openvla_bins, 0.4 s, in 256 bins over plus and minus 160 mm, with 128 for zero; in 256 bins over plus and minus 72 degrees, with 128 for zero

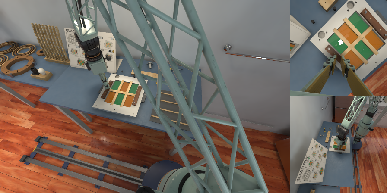R -279 -84 851, 0 57 82, 40 75 -52, 20. Base. Camera 1581, 0 -57 -82

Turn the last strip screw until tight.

136 102 146 128 97 82 29 128 128 128
